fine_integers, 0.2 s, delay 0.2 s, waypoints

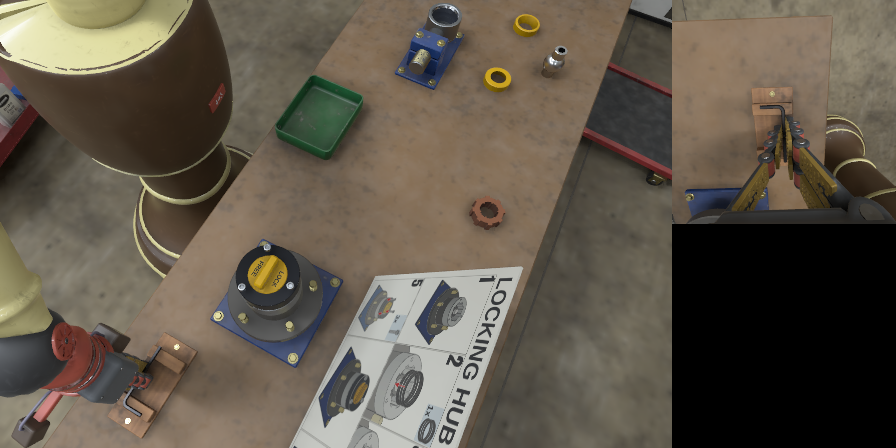R 341 -530 27, 0 0 -100, -99 13 0, 4. Camera 629 -487 726, -13 38 -91, 94 35 1
34062,-52979,2683,20745,-23541,40,427

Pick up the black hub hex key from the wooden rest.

33420,-52683,5183,20402,-23254,-648,0
